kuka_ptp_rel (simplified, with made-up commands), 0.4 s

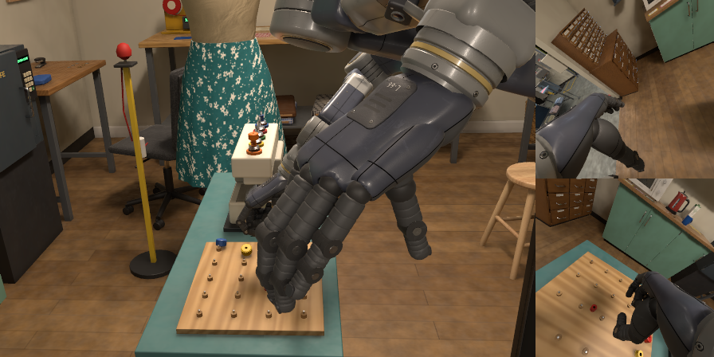R joints 66 62 -122 107 16 -51 79, 443 -179 111, 0 14 -99, 100 -6 0, 19, tips 17 23 107, 17 70 107, 6 44 74, -10 40 66, -21 39 60. L joints -3 106 73 106 -73 -100 -83, 379 470 451, 0 0 -100, -96 -29 0, 96, tips 15 12 123, 21 -106 124, 4 -106 125, -13 -107 122, -28 -104 102. Torso joints 668. Base. Camera 437 805 661, 0 -92 -39, -100 2 -4

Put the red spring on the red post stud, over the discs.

R: PTP_REL {A1 -5.03, A2 -11.40, A3 -1.60, A4 -10.80, A5 -10.38, A6 2.00, A7 2.93}
L: PTP_REL {A1 -0.03, A2 0.03, A3 -0.06, A4 0.08, A5 -0.04, A6 -0.04, A7 -0.05}
